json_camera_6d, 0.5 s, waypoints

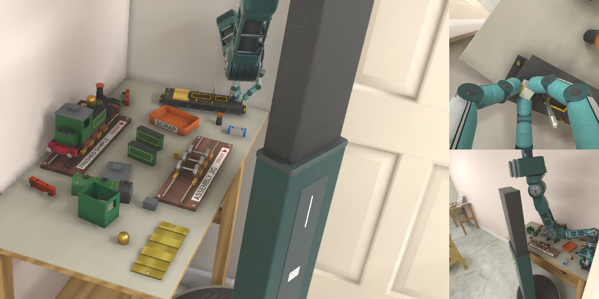R 52 -171 2105, -14 85 50, -99 -16 -1, 11, tips 0 -13 151, 13 7 152, -12 7 152. Base. Camera 1013, 12 -84 -52
{"arm": {"position": [0.052, -0.171, 2.105], "rotation": [-0.066, 0.495, -0.866, -0.988, -0.157, -0.014], "gripper": 0.011, "thumb": [0.000, -0.013, 0.151], "index": [0.013, 0.007, 0.152], "middle": [-0.012, 0.007, 0.152]}, "base": [0.000, 0.000, 0.000]}

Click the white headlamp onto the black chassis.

{"arm": {"position": [0.051, -0.162, 2.111], "rotation": [-0.066, 0.495, -0.866, -0.987, -0.157, -0.015], "gripper": 0.000, "thumb": [0.000, -0.004, 0.147], "index": [-0.003, -0.001, 0.143], "middle": [0.004, 0.000, 0.142]}, "base": [0.000, 0.000, 0.000]}
